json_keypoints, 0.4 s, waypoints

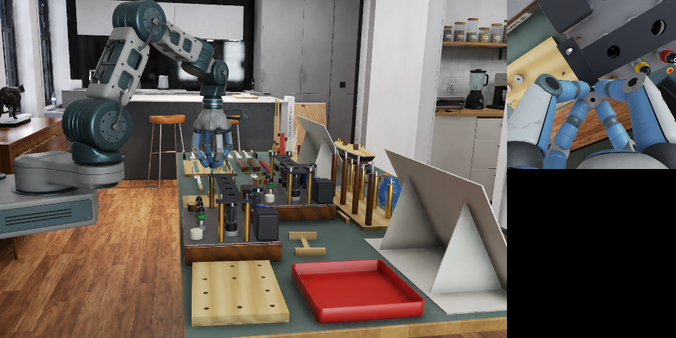R 520 11 199, 0 0 -100, -99 13 0, 17, tips 0 -16 157, 19 0 157, 0 20 157, -17 0 156. Base. Camera -113 -1197 470, 53 82 -21, 84 -54 2
{"arm": {"points": [519.7, 10.7, 318.7, 538.3, 8.6, 198.8, 501.7, 13.5, 198.7], "thumb": [0.0, -16.4, 156.7], "index": [18.7, 0.0, 156.7], "middle": [0.0, 19.6, 157.0], "ring": [-17.3, 0.0, 156.3]}, "base": [0.0, 0.0, 0.000]}

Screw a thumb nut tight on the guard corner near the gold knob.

{"arm": {"points": [518.5, 10.5, 310.8, 529.5, 9.4, 190.8, 508.0, 12.3, 190.8], "thumb": [0.0, -1.9, 149.4], "index": [-4.5, 1.0, 142.6], "middle": [1.0, -5.5, 142.0], "ring": [4.9, 1.0, 143.2]}}
